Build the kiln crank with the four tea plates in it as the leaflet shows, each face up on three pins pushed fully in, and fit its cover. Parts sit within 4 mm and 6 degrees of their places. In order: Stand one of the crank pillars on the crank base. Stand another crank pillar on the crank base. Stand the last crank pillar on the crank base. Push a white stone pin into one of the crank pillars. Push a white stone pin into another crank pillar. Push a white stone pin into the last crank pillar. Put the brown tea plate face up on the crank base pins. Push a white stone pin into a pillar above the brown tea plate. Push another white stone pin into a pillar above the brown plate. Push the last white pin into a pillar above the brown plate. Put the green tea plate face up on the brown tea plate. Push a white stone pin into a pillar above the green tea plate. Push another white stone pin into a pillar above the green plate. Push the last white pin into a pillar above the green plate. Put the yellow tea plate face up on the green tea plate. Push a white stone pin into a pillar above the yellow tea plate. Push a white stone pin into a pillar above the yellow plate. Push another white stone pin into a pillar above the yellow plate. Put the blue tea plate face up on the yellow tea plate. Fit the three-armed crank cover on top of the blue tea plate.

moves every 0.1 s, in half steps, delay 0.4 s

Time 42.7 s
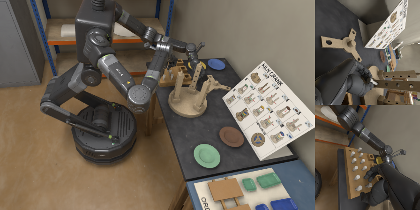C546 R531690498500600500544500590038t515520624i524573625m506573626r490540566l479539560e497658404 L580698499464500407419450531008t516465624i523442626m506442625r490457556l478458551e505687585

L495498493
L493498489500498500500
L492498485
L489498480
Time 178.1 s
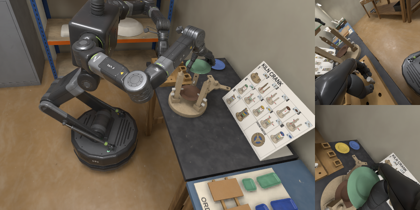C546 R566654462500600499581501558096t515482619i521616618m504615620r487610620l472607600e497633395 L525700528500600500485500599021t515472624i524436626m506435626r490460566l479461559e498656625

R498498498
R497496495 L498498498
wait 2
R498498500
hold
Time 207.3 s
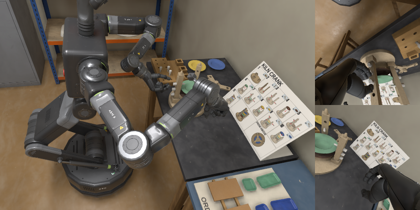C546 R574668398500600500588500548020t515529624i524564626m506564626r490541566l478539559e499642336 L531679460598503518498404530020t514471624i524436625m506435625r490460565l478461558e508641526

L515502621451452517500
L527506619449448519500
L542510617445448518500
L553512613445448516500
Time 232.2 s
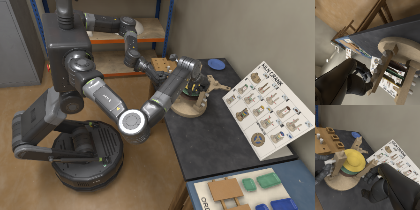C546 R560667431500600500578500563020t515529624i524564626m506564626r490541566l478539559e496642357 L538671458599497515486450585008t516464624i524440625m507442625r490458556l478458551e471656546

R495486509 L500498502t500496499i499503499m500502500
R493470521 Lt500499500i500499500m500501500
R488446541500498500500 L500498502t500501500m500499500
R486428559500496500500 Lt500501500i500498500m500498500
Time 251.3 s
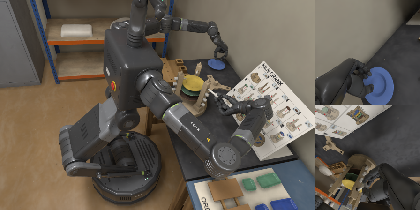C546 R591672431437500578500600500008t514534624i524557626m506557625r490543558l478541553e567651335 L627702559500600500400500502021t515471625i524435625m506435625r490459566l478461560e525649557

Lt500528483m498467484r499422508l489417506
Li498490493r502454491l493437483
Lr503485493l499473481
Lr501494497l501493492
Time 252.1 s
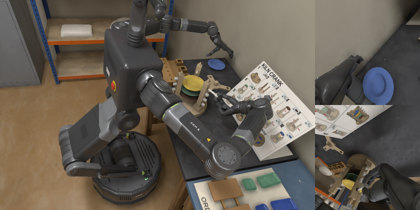C546 R591672431437500578500600500008t514534624i524557626m506557625r490543558l478541553e567651335 L627702559500600500400500503096t515536607i521371608m504370608r487372607l469377586e525649557

R493496503496508497500
R491498509
R486498512
R484498516
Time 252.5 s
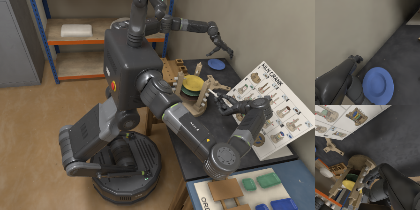C546 R591672431440502580501600498008t514534624i524557626m506557625r490543558l478541553e566650334 L627702559500600500400500502096t515536607i521370607m504370608r488369605l470377586e525649557

R481498521
R478496525
R478496525
R478498523
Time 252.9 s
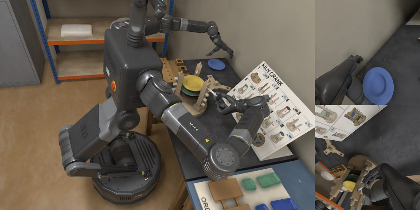C546 R590671432443504582502600497008t514534624i524557626m506557625r490543558l478541553e565650333 L627702559500600500400500502096t515536607i521370607m504370608r488369605l470377586e525649557

R481498521
R486498514
R491498509
R495498503
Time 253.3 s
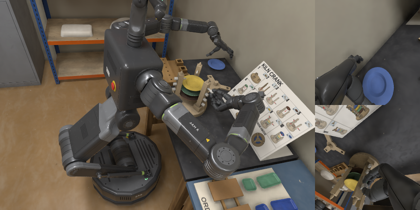C546 R586671437443504582502600497008t514534624i524557626m506557625r490543558l478541553e566650334 L627702559500600500400500502096t515536607i521370607m504370608r488369605l470377586e525649557

hold
hold
L496506501t500495505i500506505m500505504r500505504l501504505
L496518501
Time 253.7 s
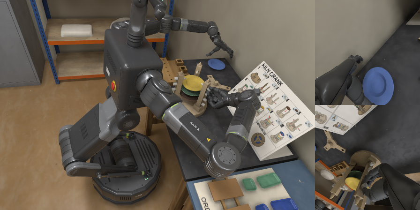C546 R583671440443504582502600497008t514534624i524557626m506557625r490543558l478541553e567651335 L627702559500600500400500502096t515536607i521370607m504370608r488369605l470377586e525649557

L496532501i500506505m500505504r500505504e500510498
L496540501t500497503i500504503m500504504r500504504
L496540501m500503503r500503503
L496536499t500499501m500499500
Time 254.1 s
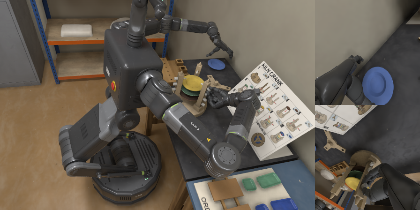C546 R583671440443504582502600497008t514534624i524557626m506557625r490543558l478541553e567651335 L627703559500600500400500502096t515534609i521373610m504372610r488372607l471380589e525650557

L498526500t500498501i500503502m500501500
L498514500t500499500i501500500m500501501
Lt500499500i500501500m500502501
L496500501i500499499
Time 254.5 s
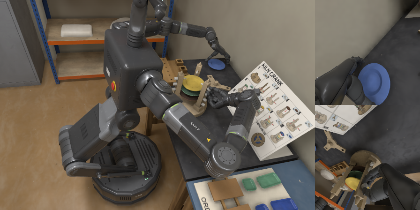C546 R583671440443504582502600497008t514534624i524557626m506557625r490543558l478541553e567651335 L626712559500600500400500503096t515529613i521378614m504377615r488377611l471382591e525653556

hold
hold
Rt502505499i499495498m500499500 L498500502t500497502i500501502m500502502r500503502l501503503
R496498501t501502500i500498500m500499500 L500502502t500493505i500507506m500508506r500509506l501508507
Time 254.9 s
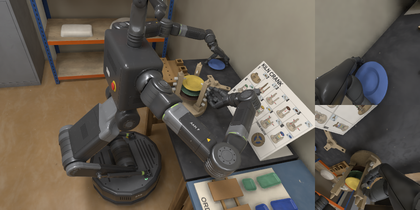C546 R583671440443504582502600497008t514534624i524557626m506557625r490543558l478541553e567651335 L626715559500600500400500503096t515528614i521380614m504378615r488377611l471382591e525655556

Rt500499500i500501500m500501500 Lt500489507i500512508m500511508r500512508l500505505
Rt500499500i500501500m500502500 L498498500t501495503i500503501m500500499r500505504l500503503
R498498502t500498500i499502500m500503500 Lt501495501i500503500m500498497
Rt500498500i500503500m500503500 Lt501490502i500505500m500498497
Rt500495500i500506500m500505500r500499501l500500501 Lt500491503i500506502m500501500
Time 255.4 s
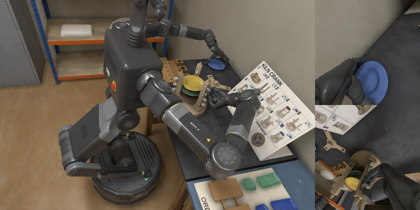C546 R583671440443504582502600497009t514533625i524558626m506557625r490543558l478541553e567651335 L627716559500600500400500502096t515523617i521382618m504383619r488383615l472387596e526656555

Rt500497500i500506499m500505500r500500502l500498503 Lt500491503i499508503m500503501r500502501l500502501
Rt501499500i500503499r501497504l501498503 Li499509505m500503502
Rt501500500r501497504l501498503
Rr500498504l501500502 Lt500491503i500510504r500501501l500501501
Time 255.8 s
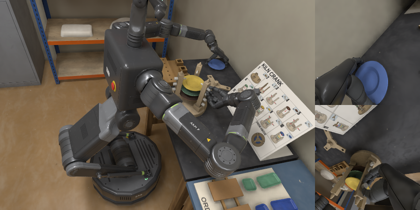C546 R583672440443504582502600497014t514531625i524561626m506560625r490542558l478541553e567651335 L626716559500600500400500502096t515519618i521383617m504383618r488386618l472389597e526656555

Rl500500502 Li500511504m500502501r500502501
L496490501
Rr500501502l500500502 L496480499
L497460495
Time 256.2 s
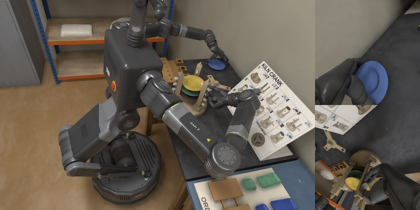C546 R583671440443504582502600497021t515529624i524565625m506565625r491539562l479538556e567651335 L627716559500600500400500502096t515519619i521383618m504385619r488388619l472391598e526656555

L496444487
L494422469500502500500
L491410450498504500500e492452513
L485404433500506500500e492446511
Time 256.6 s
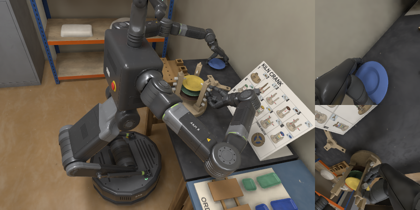C546 R583672440443504582502600497021t515529624i524565625m506565625r490540565l479539559e567651335 L626713559500600500400500502096t515519619i522384618m504385620r488389620l472392599e525655556

L480402416500506500500e493446507
R501498496 L475402408500506500500e495448503
R505498491 L471406407500506500500e498452500
R515494482500500498500 L463410404498508502500e501454496
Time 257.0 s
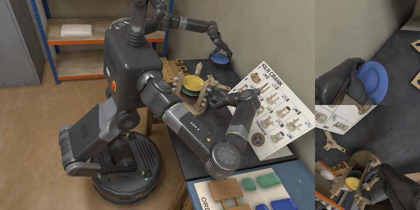C546 R583671440443504582502600497021t515529624i524565625m506565625r490540566l479539559e567651335 L625696551500600500400500504096t515519619i522384618m504385620r488389620l472392599e523647559

R523492479503496494500 L458412401498508502500e501450492
R528492490506486487500 L452420400500508502500
R533492511510472475500 L446426399500510500500t499491502i498511504m501502500
R538494544518454460500 L440432398498510500500
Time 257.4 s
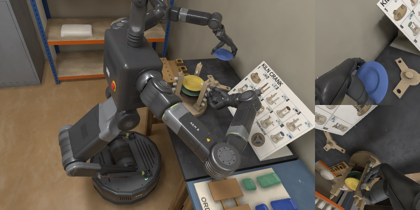C546 R584672439443504582502600497021t515529624i524565625m506565625r490540566l479539559e567651335 L620676531501600501400501509096t515519619i522384618m504385620r488389620l472392599e522636560

R538500574524440447500e574524593 L436440400498508502500
R533506592527432439500 L430448399500510502500t498493503r500502500
R531510597529430436500 L422456398500510500500e505456479
R528516601530428434500 L413468401498510500500e503460480
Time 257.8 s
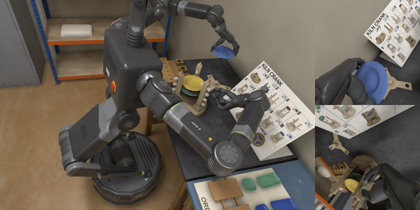C546 R591670438431508572516599504021t515529624i524565625m506565625r490540566l479539559e570652338 L609659508501600501401501516096t515518619i521384618m504385620r488389620l472392599e522626559

R524518600530428432500 L407478404500510502500e507466477
R524524600532426432500 L404494409500510502500t501489503m500500501r500499500e509474477
R522528598532426432500 L405508418500510502500e512478475
R521532596530428434500 L418520438e510488483
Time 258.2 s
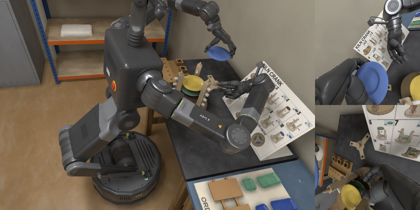C546 R599674456412533535546579541021t515529624i524565625m506565625r490540566l479539559e586657361 L593649486501600500402501522096t514521619i521385618m505386619r488390620l472392599e522617555

R521534596532428432500 L436522454498506500500t500492503m500502500r500502501e508492487
R519544594532428432500 L459522474e507502493
R518546589530430434500 L480514487
R515546579527436439500 L493508495
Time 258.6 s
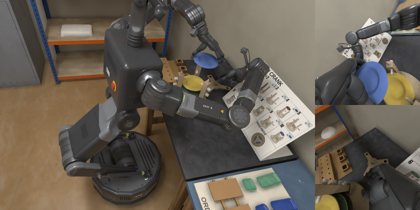C546 R605681476429571500541541581021t515529624i524565625m506565625r490540566l479539559e593658387 L573649467500600501404500529096t514519619i521384618m505385620r488389619l472392599e524610550

R514544569526444447500 Li500510504m499500500
R509532548520460462500
R504520527512476475500
R503508510506488489500
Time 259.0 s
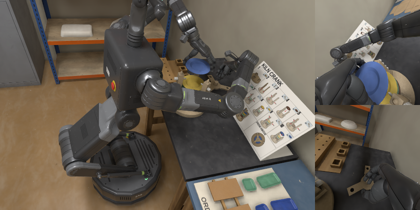C546 R612691495474596492503509600021t515529624i524565625m506565625r490540566l479539559e593659405 L566654462500600500405500531096t514520619i521385618m505386620r488391620l472392599e526609548

R499502504503496496500
hold
hold
hold
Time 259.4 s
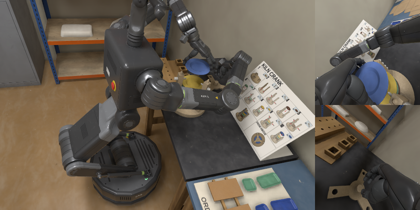C546 R615698504499600499477500597021t515529624i524565625m506565625r490540566l479539559e591662413 L566654462500600500405500531096t514520619i521385619m504385620r488391620l472392599e526609548

hold
R498498498
R499498496
hold
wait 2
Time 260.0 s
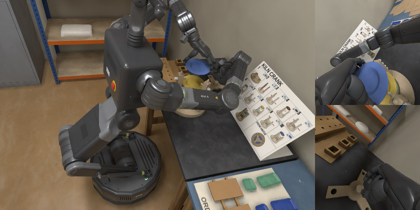C546 R615698505500600500476500597021t515529624i524565625m506565625r490540566l479539559e591662413 L566654462500600500405500531096t514520619i521385619m504385620r488391620l472392599e526609548

L498500500
L498506500498500500500
L500518500
L500528500496500499500t500491503i498510504m501500500r501501500
L498536500
L498542500
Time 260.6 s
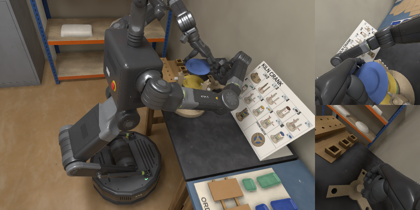C546 R615698504500600500476500597021t515529624i524565625m506565625r490540566l479539559e591662413 L566654462500600500405500531096t514520619i521385619m504385620r488391620l472392599e526610548

L498544500
L496538499
L498528500i499511504r500502501
L498520500
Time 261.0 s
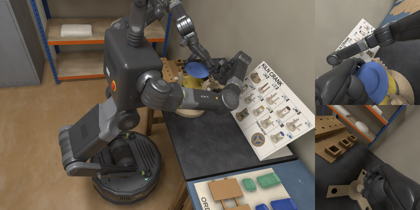C546 R615698504500600500476500597021t515529624i524565625m506565625r490540566l479539559e591662413 L566660462500600497405501531096t514520619i521385619m504385620r488391620l472392599e527614549

L498512500
L498504500
L498500498
hold
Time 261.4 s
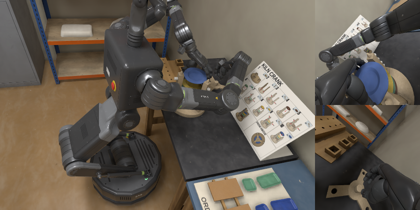C546 R615698504500600500476500597021t515529624i524565625m506565625r490540566l479539559e591662413 L566669462500600497405501531096t514520619i521385619m504385620r488391620l472392599e528619549

hold
hold
R498506500t500494500i500505500m500506500
R496516499t500492500i500508500m500508500
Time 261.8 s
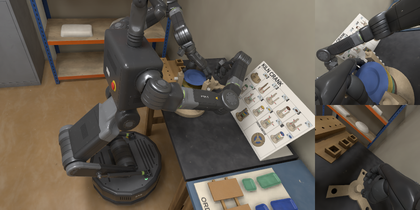C546 R615698504500600500476500597021t515529624i524565625m506565625r490540566l479539559e591662413 L566671462500600497405501531096t514520619i521385619m504385620r488391620l472392599e529620549

R496528499e498508498
R498536498
R498536498 Lt500492502i500511504m499500499r501501500
R498532500
R498520500
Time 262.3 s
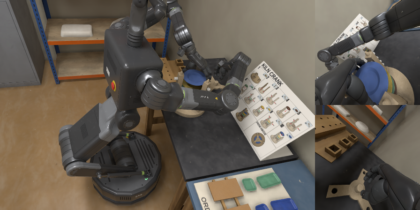C546 R615700504500600500476500597030t515524625i524569625m506570625r490540566l479539559e591663413 L566671462500600497405501531096t514520619i521385619m505385620r488391620l472392599e529620549

R498512500 Lt499493502r500503501
R498504500
hold
hold
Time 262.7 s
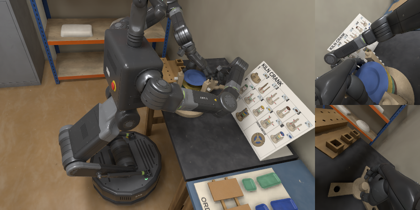C546 R615708504500600500476500597037t515521624i524573625m506573625r490540566l479539559e590666413 L566671462500600497405501531096t515519619i521385619m504385619r488391620l472392599e529620549

R498498498t500504500i500497500m500497500 L498500500t498495501i499509503r500502501
R498500498t500506500i500495500m500495500 Lt500498500i500503501r500501500
Rt500506500 Lt500501500i500499500m500499500r500499500
Rt500505500i500495500m500495500 Lt500502499i500499499m500498499r500499499l500498499
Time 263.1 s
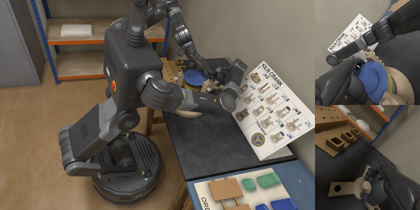C546 R615710504500600500476500597037t515521624i524573625m506573625r490540566l479539559e589667413 L566671462500600497405501531096t515519619i521384619m504385619r488391620l472392599e529620549

Rt500504500i500495500m500495500 Lt498502499i500499499m500497498r500498499l500497498
Rt500504500i500495500m500495500 Lt500502498i500498498m500497497r500497498l500497498
Rt500499500i500495500m500495500 L498494500t501505497i500496497m500496497r500494496l500495496
Ri500497500m501500500 L498486500t499505497m500497499r500493495l500495495
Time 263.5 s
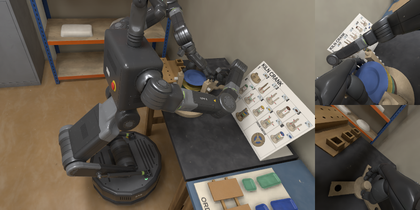C546 R615710504500600500476500597026t515527624i524568625m506568625r490540566l479539559e589667412 L566671462500600497405501531096t515521618i521382618m504384619r487390620l472392599e529620549

Rt500507498i499498499m500498498 L498472500t500503498m500499500r500492495l500495496e494480501
Rt501514497i499497499m500496498r500500497l501501498 L498456502l500496496e488472500
Rt501515496i499496498m500494498 L497442508500498500500i500501500r500497498e483470504
R498496500t501511498m500495499r500500497l501500497 L497436522500496502500e473472516
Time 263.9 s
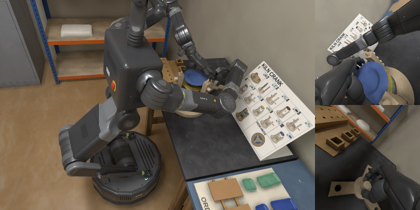C546 R615710504500600500476500597021t515527625i524563626m506564626r490540566l479539559e589667412 L566670462500600497405501531096t515525616i521380615m504380615r487385617l472386596e529620549

R498490500t501510497m500494498r500500497l500500498 L499440552500490500500m500499500
R498478502l500500498 L496454582502484500500
R496458501t501511497i499495499r500500497l500500498 L494468610502480500500
R492438501500502500500t501512496i499494498m500493497r500500497l501501498 L494482626502478500500
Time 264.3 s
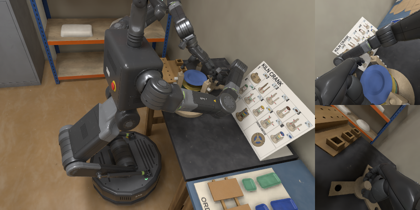C546 R615710504500600500476500597019t515530624i524563625m506564625r490540563l479540557e590668412 L566660464500600497405501530096t515527614i521379614m504379616r487379613l472384593e527615550

R484412498500504500500t501514496i499493498l500501498 L495488635502476500500e408522564
R474392496500506500500r500501498l500501498 L497486633502474500500
R466380495500508500500m499493497l500501498 L497484633502474500500
R460372494500508500500t502514496r500501498e513436496 L495486631502476500500
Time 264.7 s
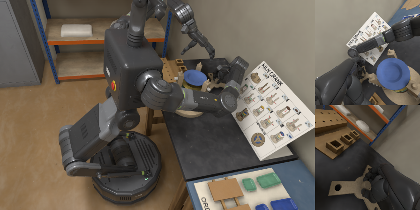C546 R615705504500600500477500597019t515530624i524563625m506564625r490540560l479539555e590666412 L566652484500600498402501517096t515527614i521380614m504378616r487378612l472384593e514613560

R456368494500508500500e510430497 L497488619502478500500
R453370489500510500500e506432501 L498490601504480501500
R450370483500512502500r499501499l500501499e504432501 L498492570504486501500
R449372478500514502500e500432498 L498494540502492500500
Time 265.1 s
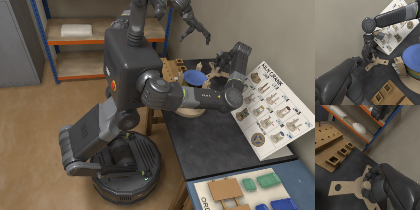C546 R609681504500600500481500598018t515530624i524563625m506564625r490541558l479541552e593657410 L566649514500600499400500498096t515527614i521380614m504378616r487378612l472384593e494618573

R445376472500516500500e498430500 L500496516
R440378467500516500500e495428495 L500496502502498500500
R434392456500520500500e492430485
R429404443500524500500
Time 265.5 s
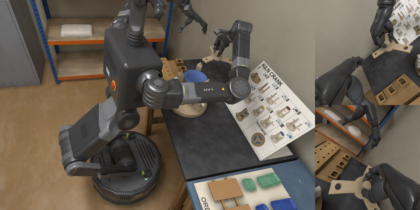C546 R599653502500600500490500599018t516530624i524563625m506563625r490542556l478542551e594642409 L565648534500600500401500486096t515527614i521380614m504378616r487378612l472384593e482623577

R428432427500526502500
R429468417500528502500
R440514411500528502500
R452552410498526502500
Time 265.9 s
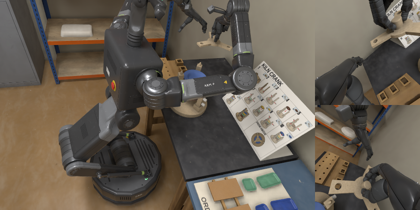C546 R585629494501600500504500600018t516530624i524563625m506563625r490542556l478542551e594627407 L565647535500600500401500485096t515527614i521380614m504378616r487378612l472384593e481623577

R467582421498520502500t500514496r500501500
R477594432500516500500
R487588450500510502500e497546435
R491568466498506502500
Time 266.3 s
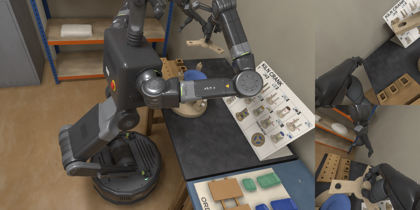C546 R571626476500600501525499597018t516530624i524563625m506563625r490542556l478542551e593621395 L565647535500600500401500485096t515527614i521380614m504378616r487378612l472384593e481623577

R494542483
R497518493
R498508498500500500500
hold
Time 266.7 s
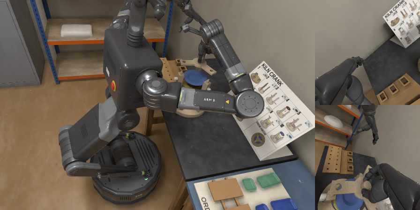C546 R567645463500600500535500594018t515530624i524563625m506563625r490543556l478542551e593630379 L565648535500600500401500485096t515527614i521380614m504378616r487378612l472384593e481623577

hold
hold
hold
hold
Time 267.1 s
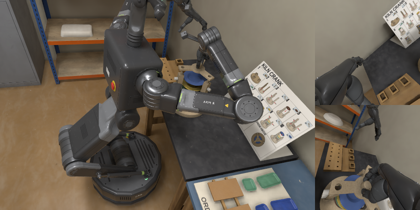C546 R566650462500600500536500593018t515530624i524563625m506563625r490543556l478542551e593634376 L565647535500600500401500485096t515527614i521380614m504378616r487378612l472384593e481623577

L499496496
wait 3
R496498497
R496502497502498498500
R497508495502496498500
R497512495502496500500 L498498498
R496514497502496500500
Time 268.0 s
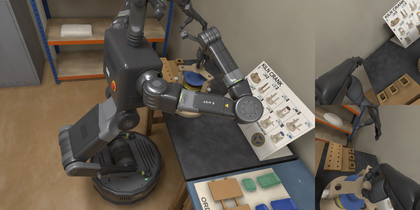C546 R566650462500600500536500593018t515530624i524563625m506563625r490543556l478542551e593634376 L565647535500600500401500485096t515527614i521380614m504378616r487378612l472384593e482623577

R498514498
R498514498
R498514498
R498510498
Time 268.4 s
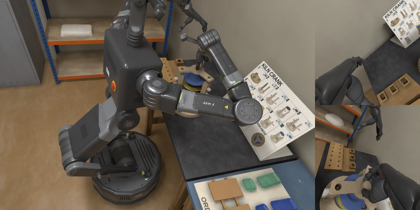C546 R566652462500600501534499594018t515530624i524563625m506563625r490543556l478542551e593636375 L565647535500600500401500485096t515527614i521380614m504378616r487378612l472384593e482623577

R498506498
hold
hold
R498502500t500507498i499497499m500497499
